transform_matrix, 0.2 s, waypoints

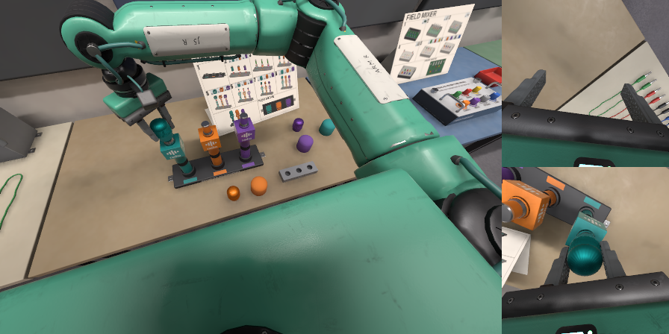R 478 113 237, 0 -1 -100, -59 80 -1, 43. L 448 460 297, -1 0 -100, -60 80 1, 110. Base. Camera 119 -17 566, 48 -15 -86, -30 -95 0
right matrix: -0.804 -0.595 0.002 0.478 -0.595 0.804 -0.012 0.113 0.006 -0.011 -1.000 0.237; gripper: 0.043
left matrix: -0.796 -0.605 -0.012 0.448 -0.605 0.797 0.002 0.460 0.008 0.009 -1.000 0.297; gripper: 0.110
base: 0.000 0.000 0.000

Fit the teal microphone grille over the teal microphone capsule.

right matrix: -0.805 -0.593 0.002 0.477 -0.593 0.805 -0.010 0.113 0.004 -0.010 -1.000 0.223; gripper: 0.033
base: 0.000 0.000 0.001
